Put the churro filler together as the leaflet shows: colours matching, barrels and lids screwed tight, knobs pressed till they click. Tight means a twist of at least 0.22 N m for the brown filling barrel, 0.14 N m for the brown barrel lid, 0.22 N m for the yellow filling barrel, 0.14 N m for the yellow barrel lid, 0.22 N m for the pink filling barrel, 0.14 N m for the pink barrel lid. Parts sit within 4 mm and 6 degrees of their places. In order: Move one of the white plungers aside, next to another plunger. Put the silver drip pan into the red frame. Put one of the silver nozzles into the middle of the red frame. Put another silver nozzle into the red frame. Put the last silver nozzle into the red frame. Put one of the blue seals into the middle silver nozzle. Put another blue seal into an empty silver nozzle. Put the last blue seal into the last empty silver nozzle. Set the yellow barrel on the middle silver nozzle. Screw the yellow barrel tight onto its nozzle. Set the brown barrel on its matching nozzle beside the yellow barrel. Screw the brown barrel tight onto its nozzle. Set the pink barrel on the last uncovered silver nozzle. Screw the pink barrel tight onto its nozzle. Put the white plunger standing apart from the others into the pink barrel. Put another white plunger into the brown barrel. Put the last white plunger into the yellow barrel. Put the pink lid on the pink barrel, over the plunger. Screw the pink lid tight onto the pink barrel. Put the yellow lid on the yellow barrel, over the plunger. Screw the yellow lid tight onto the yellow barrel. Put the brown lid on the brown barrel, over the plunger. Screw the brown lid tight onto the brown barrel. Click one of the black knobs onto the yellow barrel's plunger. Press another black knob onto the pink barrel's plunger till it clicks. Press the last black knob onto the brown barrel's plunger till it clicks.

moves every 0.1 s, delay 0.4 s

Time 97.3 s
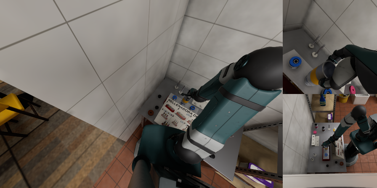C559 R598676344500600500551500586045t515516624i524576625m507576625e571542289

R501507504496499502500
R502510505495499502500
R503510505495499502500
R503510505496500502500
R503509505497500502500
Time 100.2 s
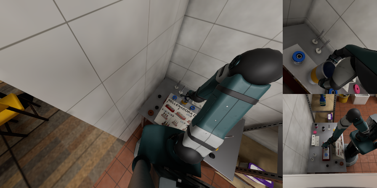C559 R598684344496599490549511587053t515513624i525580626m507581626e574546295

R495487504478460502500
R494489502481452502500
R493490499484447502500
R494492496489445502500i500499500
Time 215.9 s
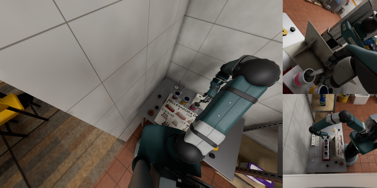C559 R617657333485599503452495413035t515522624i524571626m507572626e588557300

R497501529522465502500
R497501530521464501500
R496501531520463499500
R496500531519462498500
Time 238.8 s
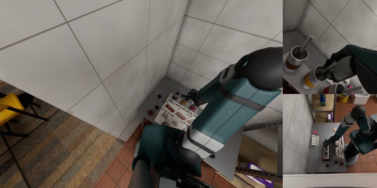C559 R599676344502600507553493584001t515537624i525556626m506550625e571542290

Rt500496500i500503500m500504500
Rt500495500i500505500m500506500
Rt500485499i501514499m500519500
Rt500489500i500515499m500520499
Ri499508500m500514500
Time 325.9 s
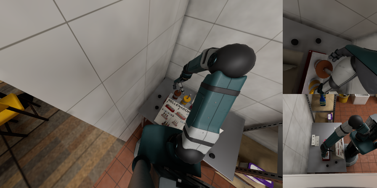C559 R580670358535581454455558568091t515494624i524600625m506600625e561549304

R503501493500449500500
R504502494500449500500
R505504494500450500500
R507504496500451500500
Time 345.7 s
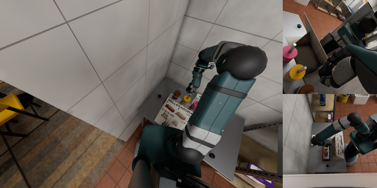C559 R593648345490599504472501404031t515522624i524567625m506568625e572551303

hold
hold
hold
hold
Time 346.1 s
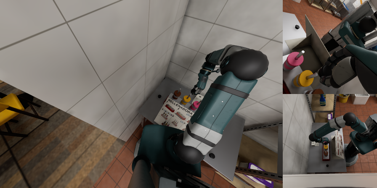C559 R599651344490599503467500406031t515522624i524567625m506568625e575553303

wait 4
R499507500499500500500
R499514500498500500500
R500517500498500500500
R500516500498500500500
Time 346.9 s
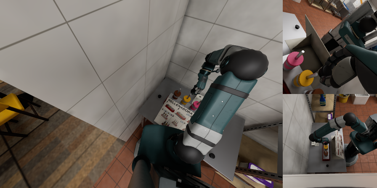C559 R599651344490599503467500406031t515522624i524567625m506568625e575553303

R500513500499500500500
R500510500
R500508500
R500507500
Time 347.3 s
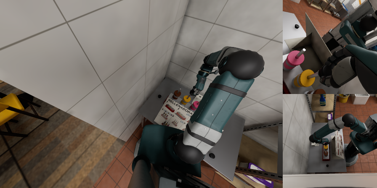C559 R599656344490599501466498406031t515522624i524567625m506568625e577556306

R500504500
hold
R500500500500500500500
hold
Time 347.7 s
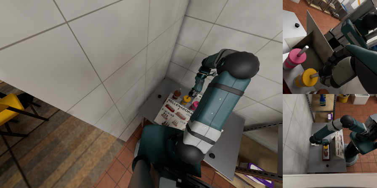C559 R599660344489599501466497406031t515522624i524567625m506568625e577557308

R500501500t502520495i498490498m499491497
R500503500t504531489i498484495m499485494
R500506499t504536487i497482494m499483493
R500508500t504536486i497480493m500482492
R500510500
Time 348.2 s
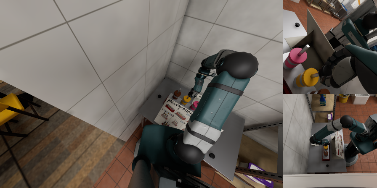C559 R599661344489599501466497406031t515522624i524567625m507568625e577558308

R500512500m500482493
R500513500
R500513500
hold
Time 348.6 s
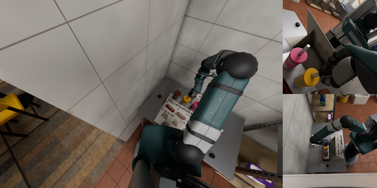C559 R599662345490599501466497406030t515523624i524567625m506568625e578559309

hold
R499507501t502519495i499490497m499491497
R499503501t501500500i500500501m500499500
R499502501t500498500i500502500m500502500
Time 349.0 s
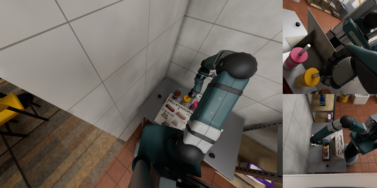C559 R599663345490599501466498406030t515523624i524566625m506568624e578559309

Rt500497500i500504500m501504500
Rt500491500i500512499m500511500
Rt500490500i499515499m500513500
Rt500494501i500509500m500508501
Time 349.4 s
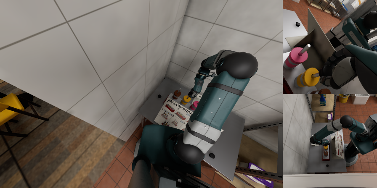C559 R599662345490599501466497406033t515520624i524568626m506569625e578558308

Rt500500501i500501500m500501500
R500494500t500501500i500500501m500501500
R500484500m500501500
R502474495500501500500i500501500
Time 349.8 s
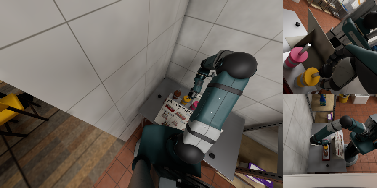C559 R599663344489599501466497406054t515512624i524581625m506580625e578559309

R506468487500503500500
R511473473500506500500
R517484460500510500500
R520494451500512500500
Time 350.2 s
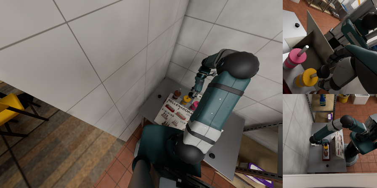C559 R599659344489599501466497406054t515512624i524582626m506581625e577557307

R521498449500514500500
R520499449500515500500
R519500450500516500500
R519500450499516500500
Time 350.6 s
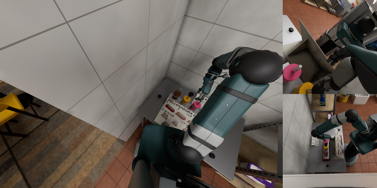C559 R604650332490599502456498410055t515512624i524581625m506582625e577549298

R519500451499517500500
R519500451499518499500
R519501451500519499500
R519503452500518499500
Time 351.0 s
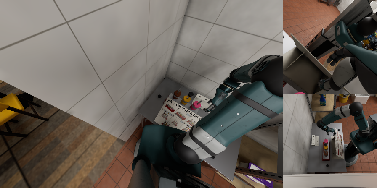C559 R613649310490599505438498422055t515512624i524581625m506582625e581544285

R519507453499518500500
R518514456499518500500
R517521460499516499500
R515528465499514499500
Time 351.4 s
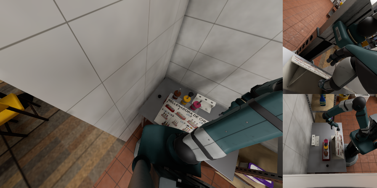C559 R623650286493599508418499443055t515512624i524581625m506582625e586541271

R513533470499512499500
R511537475499510499500
R509540479500508499500
R508541482500507499500
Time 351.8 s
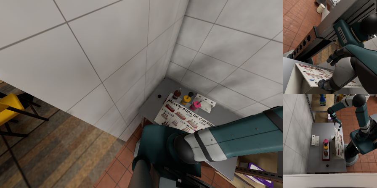C559 R630657268495599510407499464055t515512624i524581625m506582625e595544262

R508541483500507499500
R508541483500507499500
R507540482500506499500
R507540482500506500500
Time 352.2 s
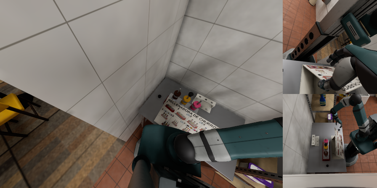C559 R634674258497599510403499476055t515512624i524581625m506582625e606553258

R507540482500506500500
R508541483500506499500
R507541483500506499500
R507540483499506499500
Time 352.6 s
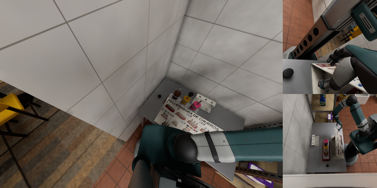C559 R637690250497599511401499485055t515512624i524581625m506582625e617564252

R507539483500506499500
R507534485500505499500
R505527488
R503516493500502499500
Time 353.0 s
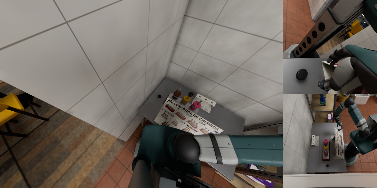C559 R640706244498599511400499492055t515512624i524581625m506582625e624575248

R501507498
hold
hold
R500500500
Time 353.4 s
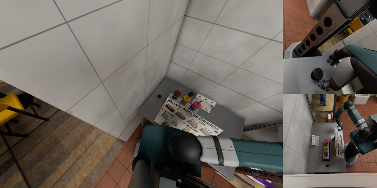C559 R642719238499599511400499498055t515512624i524581625m506582625e629588242

R501507501
R503515501
R503519501
R501518500
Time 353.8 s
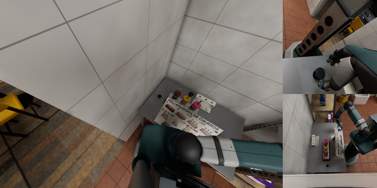C559 R642720237500599510400500499055t515512624i524581625m506582625e629589241

R499511500
hold
hold
hold
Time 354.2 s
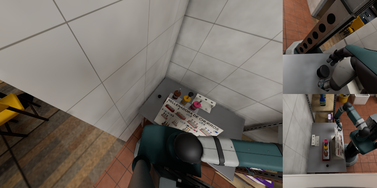C559 R643726238500599510400500498055t515512624i524581625m506582625e630594241

Rt500506500i500495500m500495500
hold
Ri500495500m500495500
Rt500504500i500495500m500495500
Ri500495500m500495500
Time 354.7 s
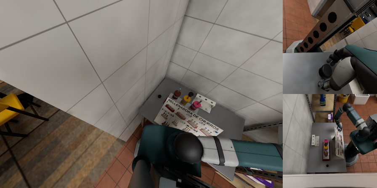C559 R643727238500599510400500498055t515512624i524581625m506582625e631596241

Rt500503500i500495500m500495500
Rt500503500i500495500m500495500
Rt500503500i500495500m500495500
Rt500504500i500495500m500495500
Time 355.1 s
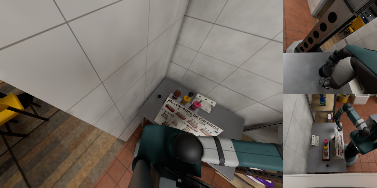C559 R643727238500599510400500498043t515518624i524575625m506575625e631596241

Rt500501500i500499500m500499500
Rt500508499i499497499m500497499
Rt501514497i499494498m500495497
R500499500t501516496i499493498m500494497
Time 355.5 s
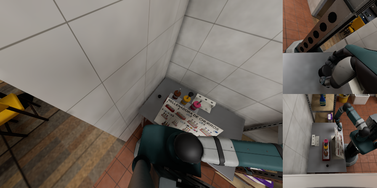C559 R643727238500599510400500498034t515521624i524569626m506570625e631596241

R500490500t501516496i499492498m500492497
R500479500
R500467501t501515497
R500458501m499492498
R500450500
